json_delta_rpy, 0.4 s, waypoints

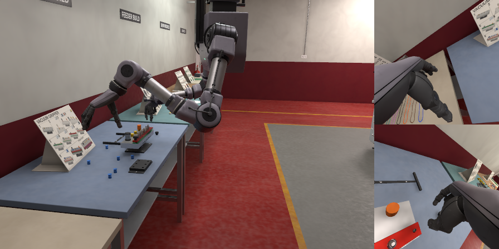R 360 -550 146, 0 0 -100, 41 -91 0, 22, tips 15 21 124, 23 72 126, 5 43 74, -11 40 66, -27 38 59. L 498 375 335, 0 0 -100, -100 0 0, 96, tips 15 12 123, 26 -105 124, 5 -106 125, -16 -106 122, -40 -102 103. Base. Camera 293 1498 615, -9 -97 -24, -100 9 1

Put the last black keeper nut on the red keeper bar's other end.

{"right": {"position": {"x": -49.0, "y": -113.2, "z": -90.5}, "rotation": {"roll": -0.3, "pitch": -0.1, "yaw": -9.1}, "thumb": {"thumb_x": -0.6, "thumb_y": -0.2, "thumb_z": -0.1}, "index": {"index_x": 0.0, "index_y": 0.1, "index_z": -0.5}, "middle": {"middle_x": 0.0, "middle_y": 0.1, "middle_z": -0.4}, "ring": {"ring_x": -0.2, "ring_y": 0.7, "ring_z": -0.2}, "little": {"little_x": -0.3, "little_y": 0.1, "little_z": -0.4}}, "left": {"position": {"x": -0.1, "y": 0.3, "z": 0.1}, "rotation": {"roll": 0.1, "pitch": 0.0, "yaw": 0.0}, "index": {"index_x": 0.0, "index_y": 0.1, "index_z": 0.0}, "middle": {"middle_x": 0.0, "middle_y": 0.1, "middle_z": 0.0}}}
